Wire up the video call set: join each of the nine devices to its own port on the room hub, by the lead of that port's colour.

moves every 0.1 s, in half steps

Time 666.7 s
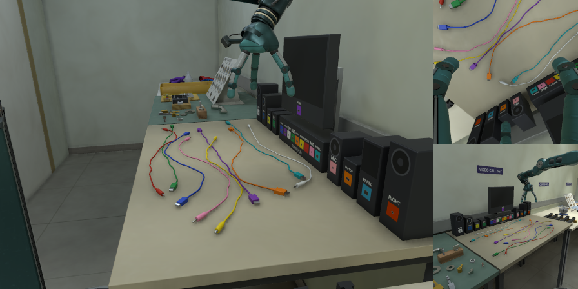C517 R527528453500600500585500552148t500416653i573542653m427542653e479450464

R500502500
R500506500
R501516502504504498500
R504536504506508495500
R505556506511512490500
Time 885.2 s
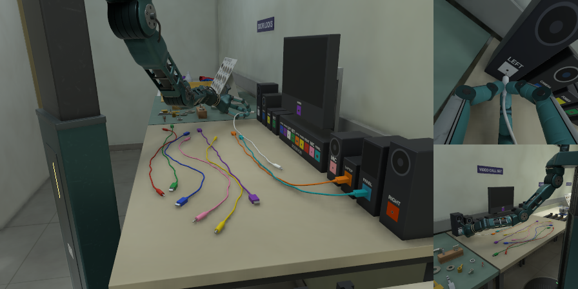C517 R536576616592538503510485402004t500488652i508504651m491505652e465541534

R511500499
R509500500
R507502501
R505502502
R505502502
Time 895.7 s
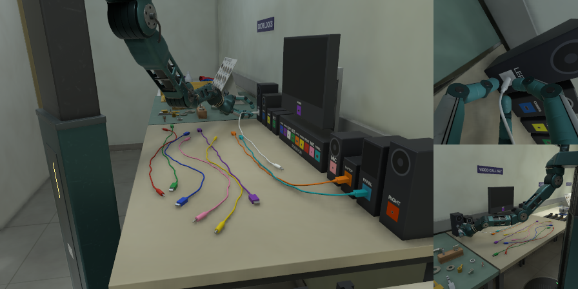C517 R539576617593533514529453417024t500479652i518510652m482510652e467542532

Rt500505500i497498500m504498500
Rt500505500m504498500
Rt500505500i497498500m504498500
Rt500505500i496498500m504498500
Rt500504500m504498500
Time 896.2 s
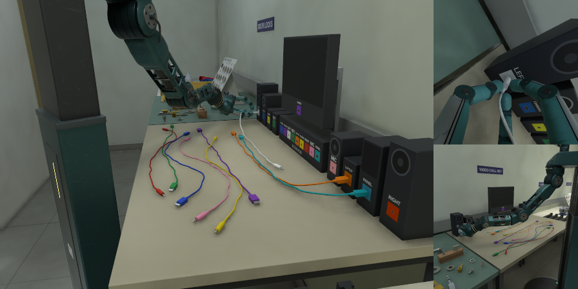C517 R539576617593533514529453417012t500487653i513508652m487507652e467542532

Ri496498500m504498500
Ri499500500m501499500
Rt500507497i492495496m509495495
R501502502t500515492i484491489m518490488
Rt500518490i481489487m521488485
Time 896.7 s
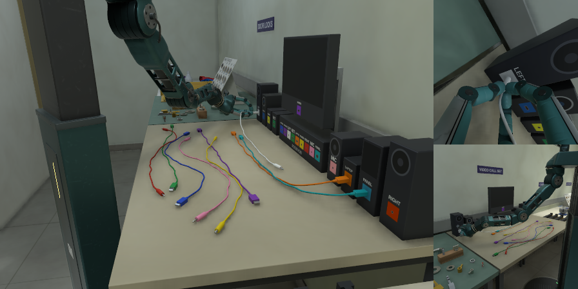C517 R539576617593533514529453417001t500491652i505503649m491505652e467542532

Rt500515491i487492491m519489487
R501502502t500515492i489494493
Rt500514492m518490488
Ri490494494m517490489
Rt500513493i491495494
Rm516491490
Rt500512493
Rt500512494i492495495m515491491
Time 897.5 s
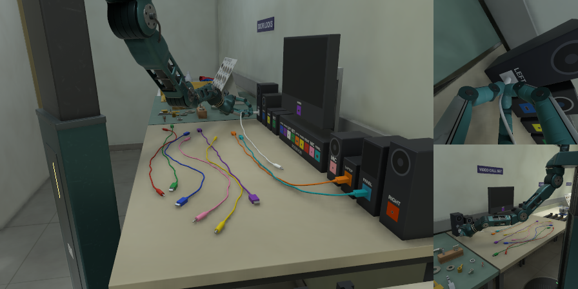C517 R539576617593533514529453417000t500491652i504502648m491505652e467541533

R504502500
R509502500i493496495
R513500500t500511495i493496496m514492492
R519500502i494497496m513493492
R523500502t500510495i495497497m512493493
R524502503t500509496i496498498m511494494
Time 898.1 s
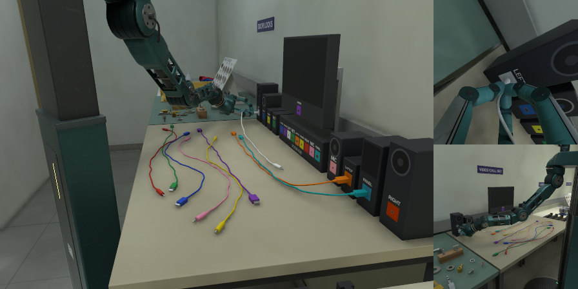C517 R541576617593533515530453417000t500491652i504502649m490506652e468541533

R526502503t500508496i497498498
R529502503t500507497i498499499m509495496
Rt500505498i499500500m507496497
hold
R528502502
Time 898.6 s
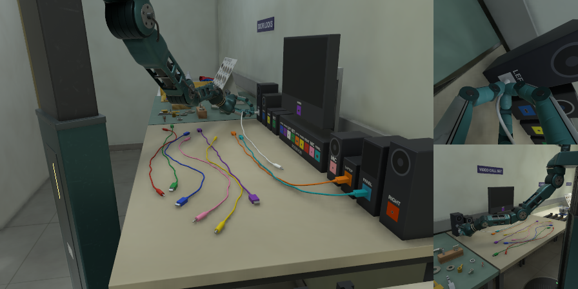C517 R541576617593533515530453417001t500491652i505503650m490506652e469540534

hold
R526504503
Rt500506497i498499499m508495496
Rm507496497
R498512501t500504498i499500500m505497498
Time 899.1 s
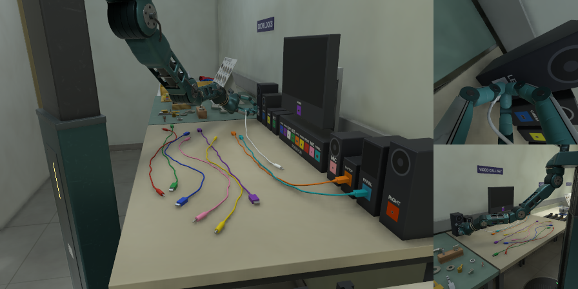C517 R545575617594532515529453417000t500492652i506503650m491505652e471539534

R497512504t500503499i501500501m504498499
Rt500502499i501501501m503498499
hold
R499512503
R499510503t500500499i502501501m502499499
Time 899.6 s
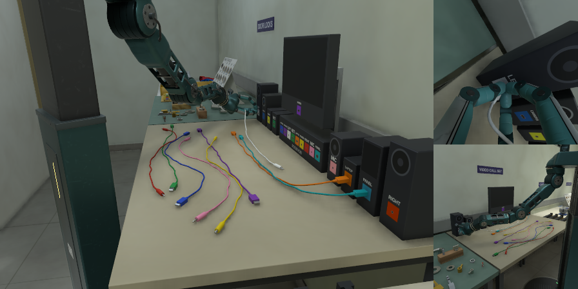C517 R545574617594532514529453417001t500492652i507504651m491505653e470538534

R498506501t500495500i505503501m498501499
R491506500499500498500t500491500i509505501m494504499
R479506499501500493500t500490500i508505501m493504500
R473508496502500490500m493504501
R475510495m495503501
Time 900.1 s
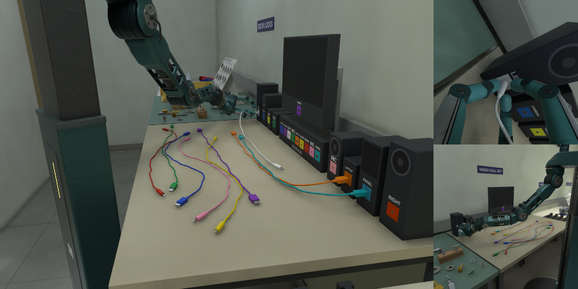C517 R541575617595528515527452417020t500481652i516509652m484509652e468541533

R485510496m498501500
R493512499
Rm501499500
R500504500
R500502500
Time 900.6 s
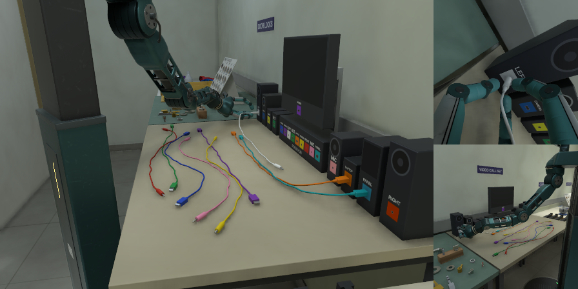C517 R539577617595527515527452417022t500480652i517510652m483510653e466542532

hold
hold
Rt500502501i498499500m503498500
Rt500504501i496498500m505497500
R500504500t500504500i496498500
Rt500506500i496497500m505497500
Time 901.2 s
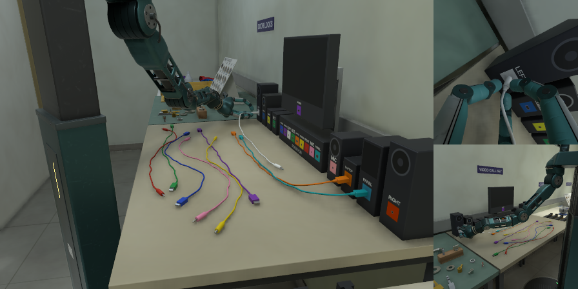C517 R539577616595527515527452417014t500484653i513508653m487507653e466542532

Rt500506500i495497500m505497500
Rt500505500m505497500
Rt500506500i495497500m505497500
Rt500501500i495497500m501499499
Ri495497500
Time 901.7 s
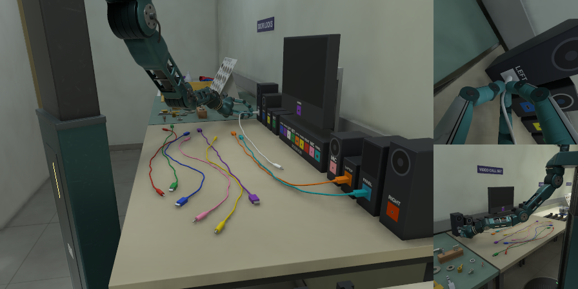C517 R539577617595527515527452417003t500489654i507504653m490506654e466542532

Rt500502499i498499499m503498498
Rt500512494i489493492m515491492
Rt500519490i481489485m523487485
Rt500521488i478487483m525485482
Rt500520488
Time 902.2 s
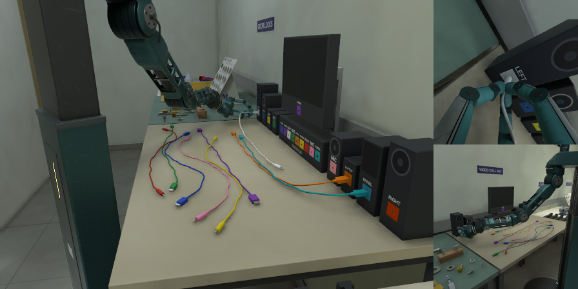C517 R539577617595527515527452416000t500491653i505503652m492505653e466542532

Rt500521487i477487482m526485481
Rt500520488i479488483m524486482
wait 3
R504502500t500521487i477487482m526485481
R510504502
R513504503t500523486i475486480m528484479
R516504501t500525484i473484477m530483475
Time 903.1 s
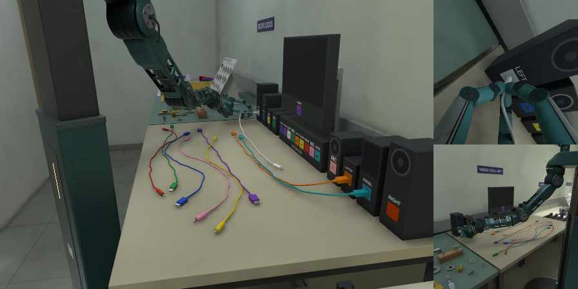C517 R539577617595527515527452416000t500491653i505503652m492505653e467542533

R519504502t500526483i471483475m532482473
R521506503
R521506503
hold
Ri477487478
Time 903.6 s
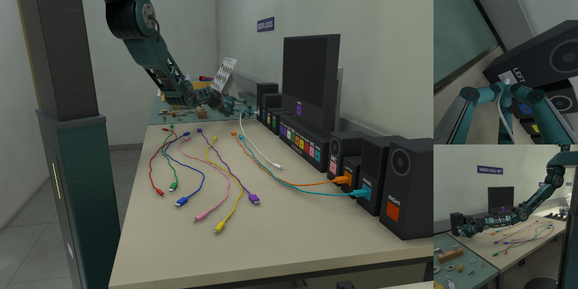C517 R540576617595527515527452416000t500492652i500500649m491505653e467541533

hold
Ri477487479
hold
R510510502t500521486i483490484m527484478
R503508501t500505495i499499496m510494491
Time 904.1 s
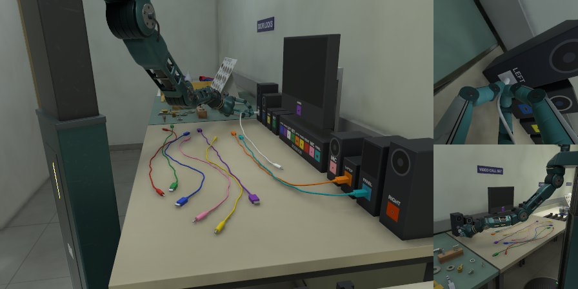C517 R540576617595527514526452416000t500491652i501500649m491505653e467541533

R497506499t500490499i516509503m493504498
R493506499t500486500i519511504m488507499
R489504501t500486501i517510505m488507501
Rt500493501
Rm497502501
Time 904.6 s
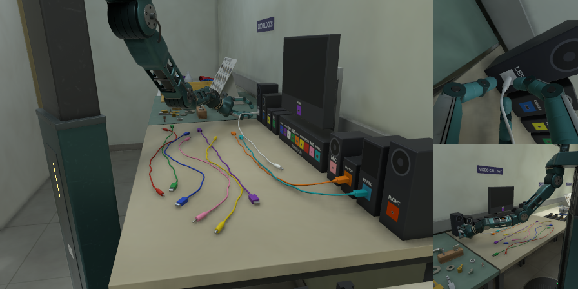C517 R539577617595527514527452416030t500475652i519511652m480512652e466542532

Rt500501500
hold
Rm501500500
R501502497
R498502496500498504500
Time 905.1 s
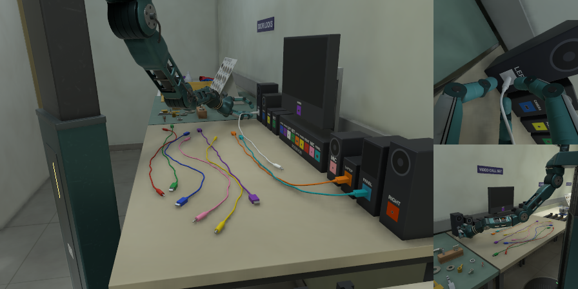C517 R539577616595528515527452417030t500476652i520512652m479512652e466542532

R492504497498494510500
R487504500497492513500
R481506498496490515500
R479504499496488515500
R479504499495488516500
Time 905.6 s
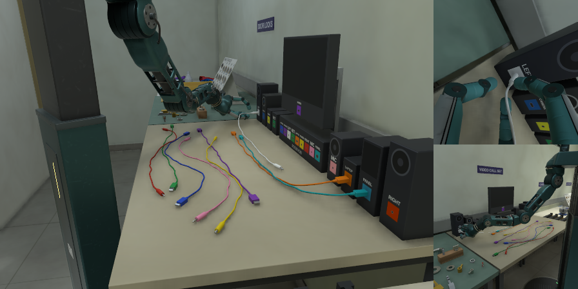C517 R535577616590538521538454420030t500476652i520512652m480512652e466546529

R481504498496490518500
R482504500496490518500
R479504499495492521500
R476504501492494524500
R471504501490494525500
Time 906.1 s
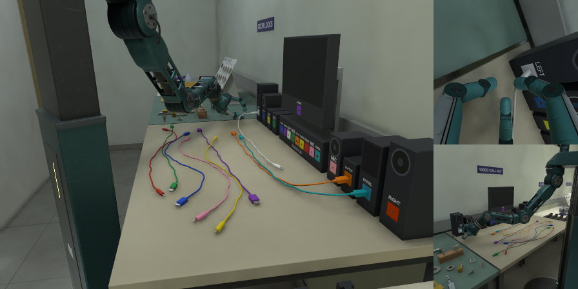C517 R528579616578557526554459427030t500476652i520512652m480512652e467546528

R471504501490492525500
R473506500491492527500
R474504502491494527500
R474504502491494527500
R475504499490494525500
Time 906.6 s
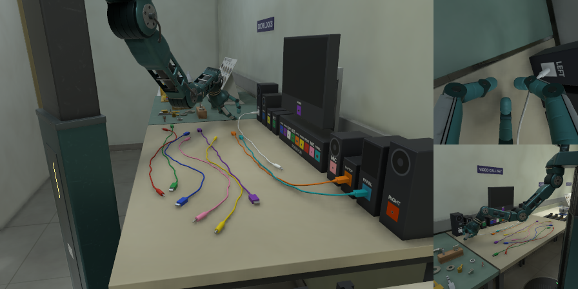C517 R520580617561575525568467434030t500476652i520512652m480512652e470542531

R479504499490494521500
R485504501495496516500
R491502500498498510500
hold
R500502500498500501500
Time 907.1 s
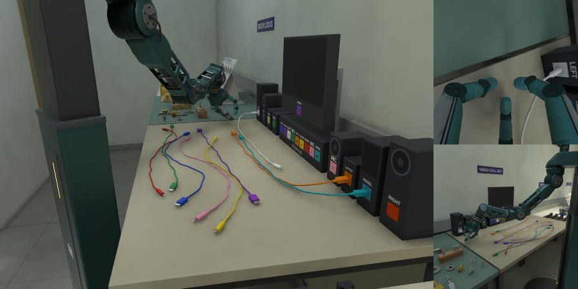C517 R517580616552582523572472437030t500476652i520512652m480512652e472539533

hold
hold
R500490500t500501500i499499500m501500500
R499476498t500502499i497498499m503498499
R501468488502494499500t500507497i491495496m509495496
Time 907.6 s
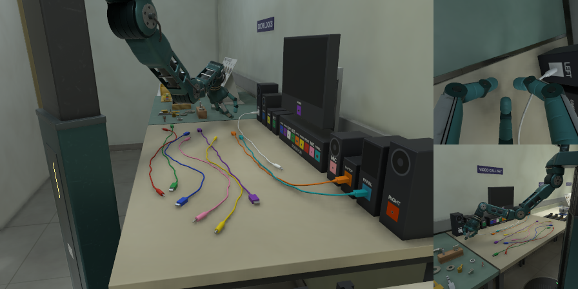C517 R517578616552582523572471437028t500477652i519511652m480511652e472539533

R505468475504488498500t500502499i498499499m502499499
R507476452507480496500t500505498i494496497m506496497
R508484431508472494500t500497502i504502502m496502502
R510492417508466494500t500501500i498499500m502499500
R510494412510464493500t500497502i505503503m495503503
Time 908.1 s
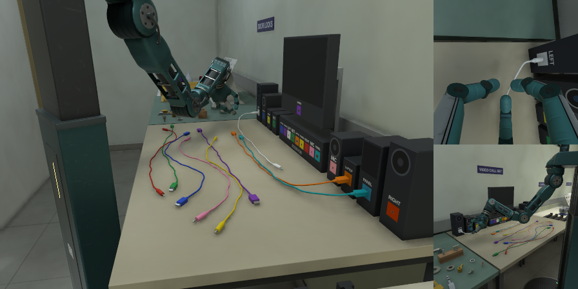C517 R518571603549578538583472451020t500480651i515509651m484509651e473548521

R510496412510466493500
R508498413510466493500
R506498419508468494500m499501500
R505500426508470494500
R504500442506476495500
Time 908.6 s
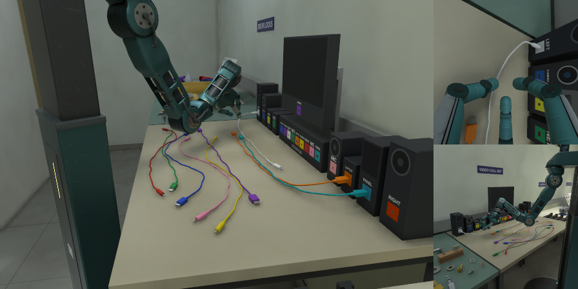C517 R520570581538570560592469477026t500479652i519511653m481511652e474557504

R503500456504484496500
R502502477502492499500
hold
hold
hold
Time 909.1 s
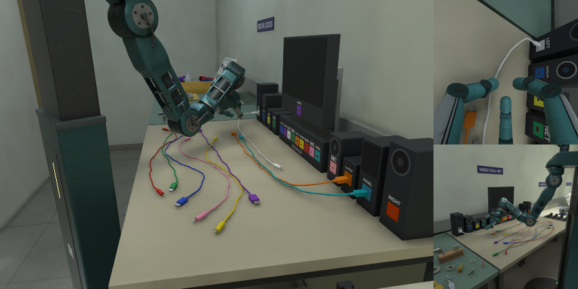C517 R520569576536569563593469482026t500479652i519511653m481511652e474559500

R500502500
hold
Re499494498
R500504500e496490497
Re493486495
Re493482495
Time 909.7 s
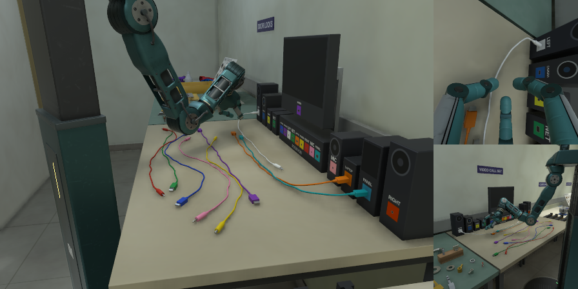C517 R520570576535569563593469482026t500479652i519511653m481511652e473557499

Re492478493
Re492476493
Re491472491
Re489468492
Re489466492
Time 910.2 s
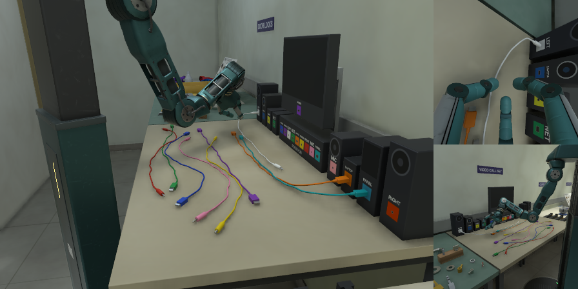C517 R520569576536569563593469482026t500479652i519511653m481511652e470550497

Re489464492
R500504500e491462491
Re492460493
Re492460493
Re492460493
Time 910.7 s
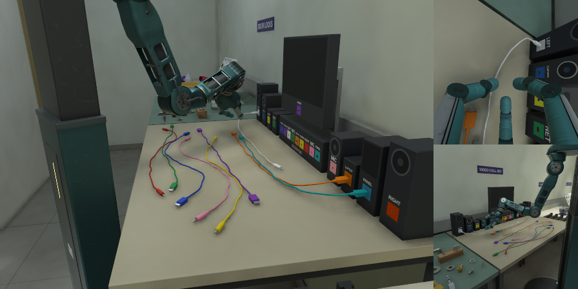C517 R520570577535569563593469482026t500479652i519511653m481511652e468540495

Re493460495
Re496460496
Re496460497
Re496460497
Re496460497
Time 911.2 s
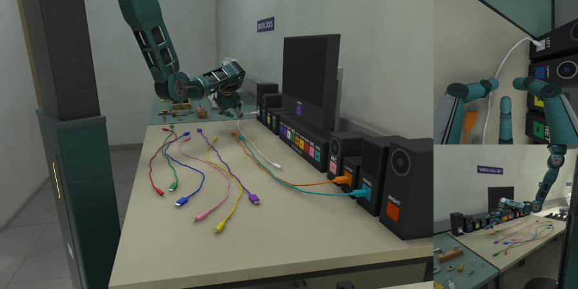C517 R520570577535569563593469482026t500479652i519511653m481511652e467530494

Re499458498
R499500498e500460500
Re500466500
Re500472500
Re501478502
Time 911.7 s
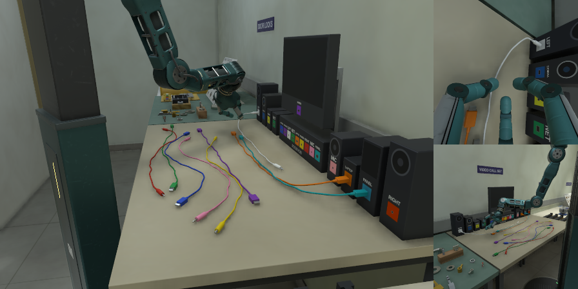C517 R520570576535569563593469482026t500479652i519511653m481511652e466520494

hold
Re501488502
hold
hold
hold
hold
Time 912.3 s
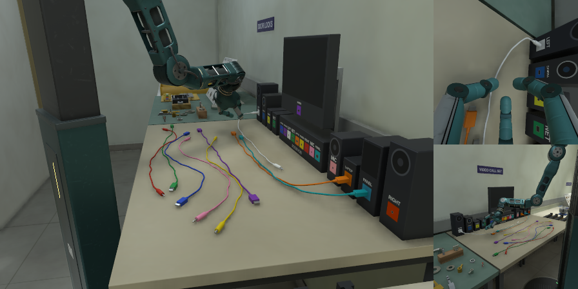C517 R520569576535569563593469482026t500479652i519511653m481511652e467518494

hold
R503502487501494497500
R503504471501488497500
R507506456503482496500
R509508446505476497500
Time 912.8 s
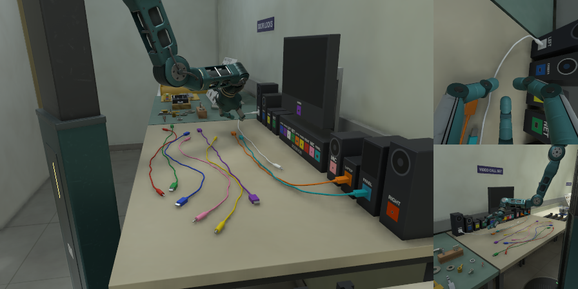C517 R521570571532568566594467489026t500479652i519511653m481511652e467518491

R510508435505472497500
R510508426504468496500
R511512420506466495500
R510514419506464495500
R509518419504466496500
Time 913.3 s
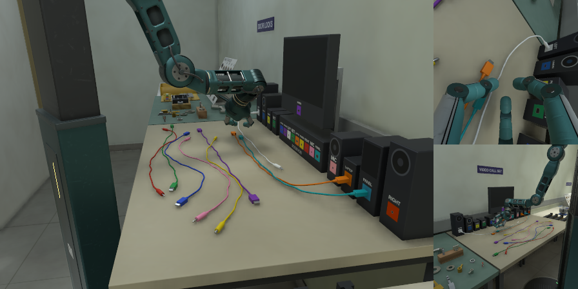C517 R523572550511562577591463517026t500479652i519511653m481511652e471518486

R506520423504468496500
R506520432504472496500
R504518442503476496500
R503514458501482497500
R501512470501488497500
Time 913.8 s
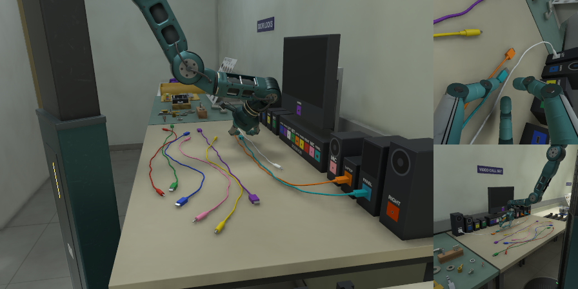C517 R523576535496559581585460534026t500479652i519511653m481511652e479515482

R501506484
R499504494500498500500
R500502500
hold
hold
hold
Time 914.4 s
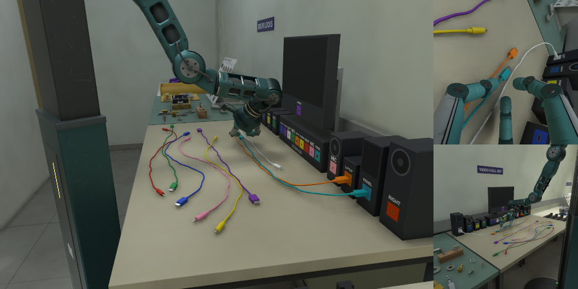C517 R523577533494559581584459536026t500479652i519511653m481511652e480515482

R500510509t500505500i495497500m504498500
R499520516
R499524521t500505500i495497499m504498500
R499524521t500504500i496498499m504498500
R500524518t500501500i498499499m501500500
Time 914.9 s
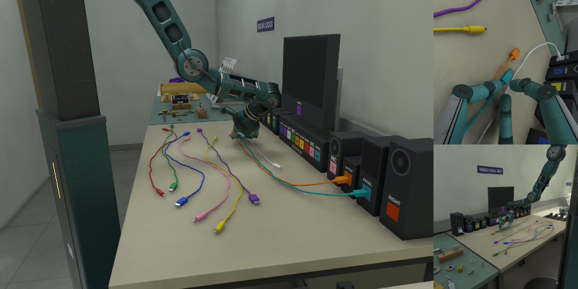C517 R523581537494559581584459536015t500485652i513508652m486508652e482514484

R499522516t500504498i494496497m505497497
R501518511t500501500i499499500m502499500
R501516506t500503498i497498498m504498498
R499510503t500507496i492495495m509495495
R498506501t500512494i485491491m515491491
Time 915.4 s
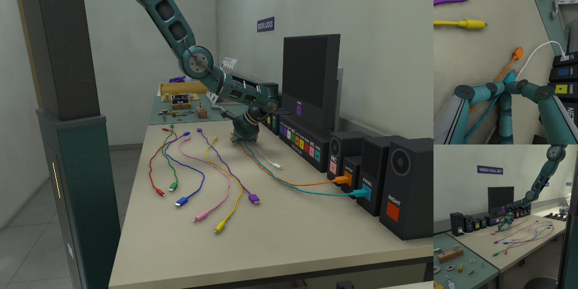C517 R523584540495559581584459535002t500490650i508504649m492505649e485512485

Rm512493493
hold
Ri490494493
Rt500502498i495497496m505497496
R499500503t500493501i506503501m495503501
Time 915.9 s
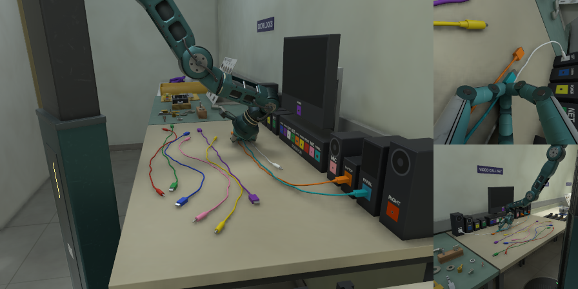C517 R523585540495559581584459536000t500492649i506503649m493504649e485512485

Rt500486503i513508503m488507503
R500500504t500486503i513507504m486508504
R502500504m487508504
Rt500492502m489506503
R500506504t500493502m491505502
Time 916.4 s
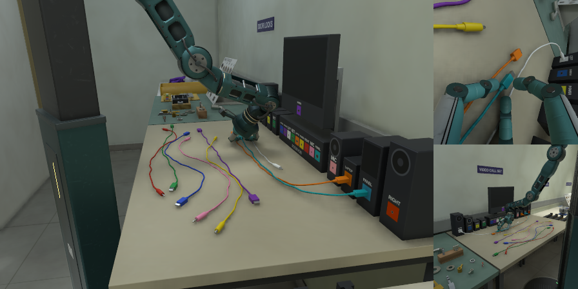C517 R523583540494559581584459536026t500479651i519511653m481511652e485512486

R498506510
R497508517t500494502m493504502
R497510521
R496510520t500497501i498499499m497502501
R497512517t500504499i492496497m506497498
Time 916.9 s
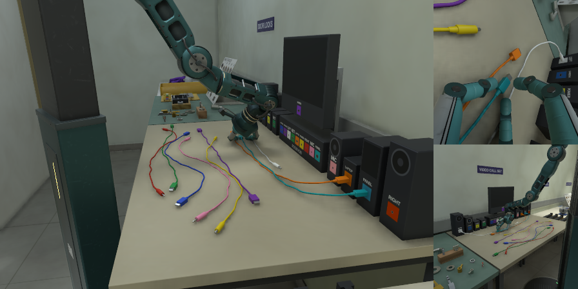C517 R523583543495559581584459535030t500477652i519511653m478513652e485512487

R497512513t500509497i487493494m512493495
Rt500511496i486492493m515491493
Rt500496502i507504503m496502503
Rt500493503i512507505m492505504
Rt500492503m491505504
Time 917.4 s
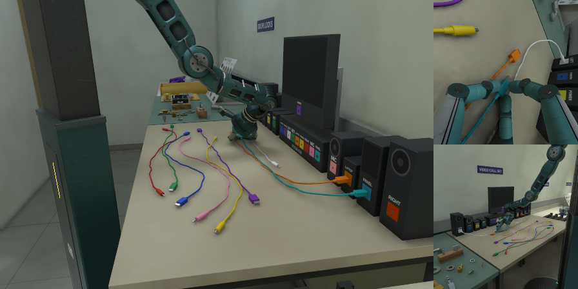C517 R523584545495559581584459536019t500482651i515509651m485509651e485512488

Rt500492502m491505503
R500510500t500492503m492505503
Rt500492503
R500512500t500492503m492504503
hold
Rt500491503
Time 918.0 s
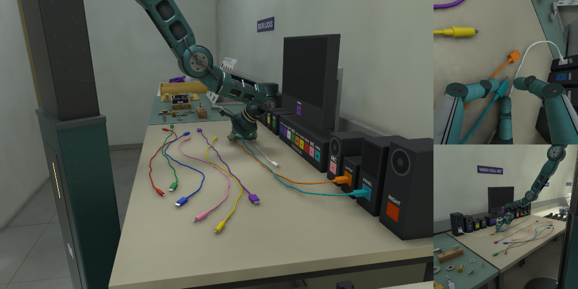C517 R522583545495558581584459535026t500479651i520511652m482511652e485512488

Rm492505502
R500512500t500501502i496498500m502499501
R500510500t500508501i491495500m503498500
R500508500t500506501i491495500m504498500
Rt500505500i495497500m505497500
Rt500503499i497498499m503498499
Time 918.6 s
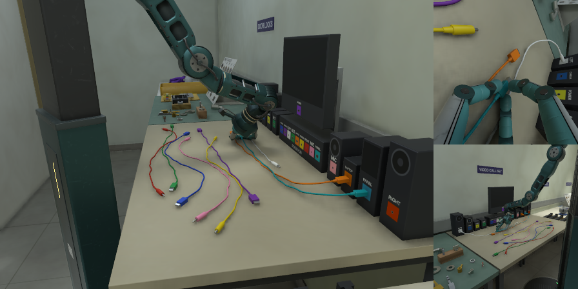C517 R523584545495559581584459536014t500485653i511507653m485509653e485512488

Rt500509496i491495495m511494495
Rt500515493i485491490m517490490
R498502501t500516492i485491490m519489489
R498496501i491495494
R500488500i495497497
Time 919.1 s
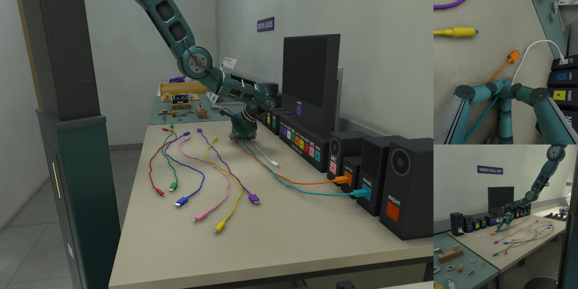C517 R522583545495559580584459536003t500487652i500500645m486508652e484512487

R501478497t500513494i498499499m516491491
R501472493t500511495i500500501m513492493
R500472491
R501478493
R501490497i499500499
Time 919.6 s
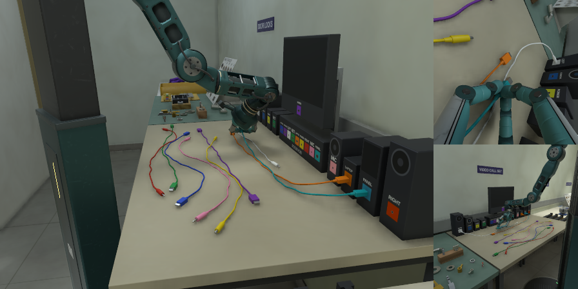C517 R522577543495559580584459536003t500487653i500500647m486508652e481514486

hold
R501502502
Rt500509496i502501501m511494495
R502502495500502500500t500507497i504502503m509495496
R506498486500508500500i503502502
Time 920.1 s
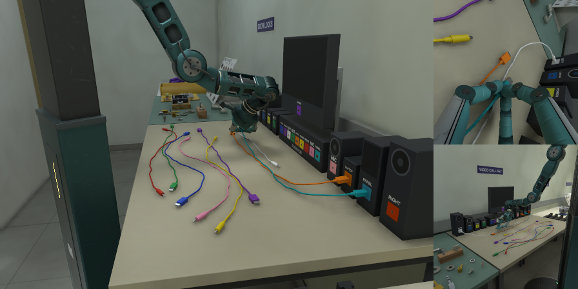C517 R523576542495559581585460535005t500486653i502501648m485508653e481514485

R511494472501514502500
R516492461501520502500
R519490448502526499500
R520486438502532499500
R520486434500536500500
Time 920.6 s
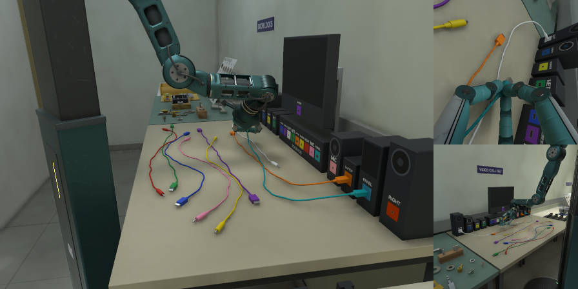C517 R528573530513558580590460514006t500486653i503502648m485508653e473518479

R521486431500536500500
R521488431502538499500
R521490431502538499500
R521492431500538500500
R521492431500538500500
